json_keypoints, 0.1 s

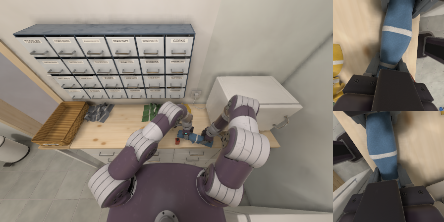R 374 -279 24, 5 17 -98, 95 -30 0, 48. L 412 -164 21, -6 -14 -99, -96 29 1, 47. Base. Head 0 52. Camera 17 -2 827, 62 0 -78, 0 -100 0
{"right": {"points": [368.4, -299.4, 142.2, 341.8, -268.5, 24.3, 406.9, -289.0, 24.0]}, "left": {"points": [419.3, -147.2, 139.7, 380.2, -154.4, 21.6, 444.3, -174.2, 20.6]}, "base": [0.0, 0.0, 0.000], "head": [-0.001, 0.899]}

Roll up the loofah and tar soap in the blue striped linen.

{"right": {"points": [369.4, -299.4, 141.2, 336.6, -266.5, 23.4, 413.8, -290.8, 23.0]}, "left": {"points": [419.5, -146.3, 137.5, 371.7, -151.2, 19.2, 454.9, -176.9, 18.7]}, "base": [0.0, -0.2, 0.000], "head": [0.002, 0.899]}
